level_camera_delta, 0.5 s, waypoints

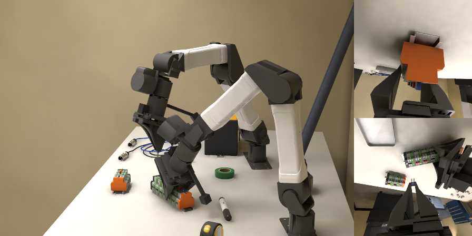R -58 492 1663, -27 94 -20, 51 -4 -86, 10. L -13 610 1582, -32 76 56, -88 -2 -48, 47. Camera 630, 0 24 97, 100 1 0

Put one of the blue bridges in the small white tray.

R502496501500500500490 L500500500500500500490
